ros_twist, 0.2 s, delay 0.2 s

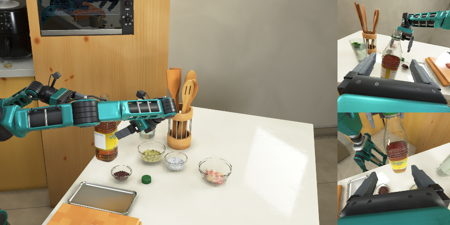R 421 -449 1069, -13 78 -61, 99 16 0, 94. L 393 -261 1114, 34 -93 -17, -94 -34 0, 94. Camera -664 -1375 1877, 73 50 -46, 58 -82 3

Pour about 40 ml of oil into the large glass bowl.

right_twist: {linear: {x: 0.020, y: 0.074, z: -0.049}, angular: {x: 0.45, y: 0.05, z: 0.01}}
right_gripper: {position: 0.094}
left_twist: {linear: {x: 0.000, y: 0.000, z: 0.000}, angular: {x: 0.00, y: 0.00, z: 0.00}}
left_gripper: {position: 0.094}
